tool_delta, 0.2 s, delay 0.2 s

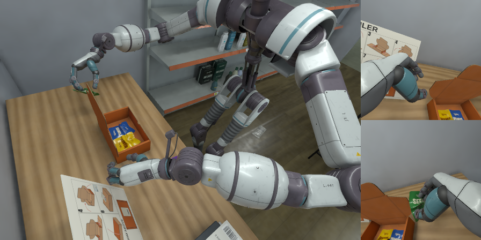R -355 606 721, 30 62 -73, -93 1 -38, 40, tips 21 28 153, 30 88 154, 5 89 154. L -115 602 334, -51 62 59, 75 -2 67, 39, tips 21 -28 153, 30 -88 154, 5 -88 154. Base. Camera 1562, 10 73 68, 99 -14 0

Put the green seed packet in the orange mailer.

R500500500500500500499t500500500m500499500 Lt500500500i500501500m500500500 B500500500
